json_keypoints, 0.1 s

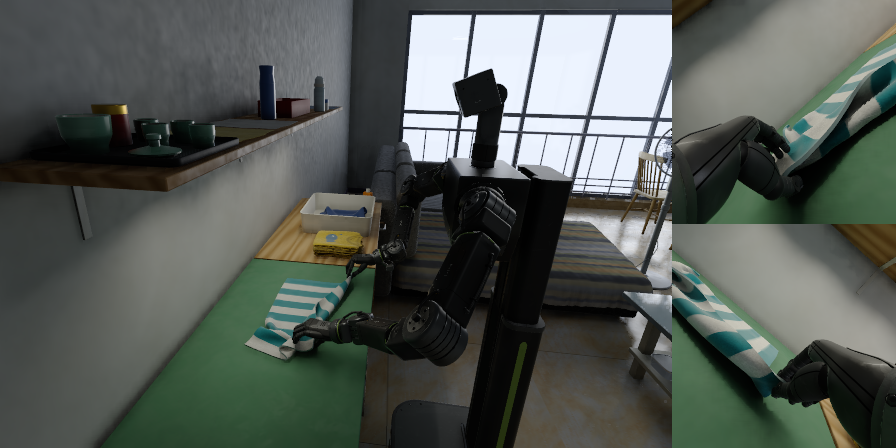R 425 -212 813, 49 11 -86, 86 8 50, 0, tips 13 35 105, 18 45 106, 4 41 105, -11 38 102, -24 40 92. L 502 193 807, 49 -14 -86, -85 15 -50, 32, tips 13 -17 104, 17 -62 105, 3 -62 105, -10 -61 102, -23 -63 91. Base. Camera 288 1062 1500, 14 -93 -35, -99 -16 2
{"right": {"points": [366.5, -224.6, 916.6, 416.9, -212.8, 807.8, 434.1, -211.1, 817.8], "thumb": [12.8, 34.7, 105.4], "index": [18.2, 44.8, 106.3], "middle": [4.4, 41.2, 104.7], "ring": [-10.6, 38.1, 102.2], "little": [-23.6, 40.0, 92.1]}, "left": {"points": [444.1, 210.2, 910.3, 480.2, 197.3, 793.6, 524.5, 189.5, 819.8], "thumb": [12.7, -16.9, 104.1], "index": [17.4, -61.5, 105.0], "middle": [3.4, -61.6, 105.3], "ring": [-10.5, -61.3, 101.9], "little": [-23.3, -63.5, 91.5]}, "base": [0.0, 0.0, 0.000]}

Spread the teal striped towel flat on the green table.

{"right": {"points": [366.4, -224.6, 916.6, 416.9, -212.8, 807.9, 434.1, -211.2, 817.9], "thumb": [20.1, 80.3, 72.9], "index": [14.6, 15.7, 90.0], "middle": [4.1, 30.0, 98.1], "ring": [-10.6, 38.0, 102.2]}, "left": {"points": [441.7, 210.9, 909.1, 477.8, 198.0, 792.4, 522.0, 190.3, 818.5], "thumb": [12.4, -16.4, 104.2], "index": [17.7, -61.9, 105.5], "middle": [3.3, -61.6, 105.4], "ring": [-10.5, -61.4, 101.8], "little": [-23.3, -63.6, 91.5]}, "base": [0.0, -0.1, 0.000]}
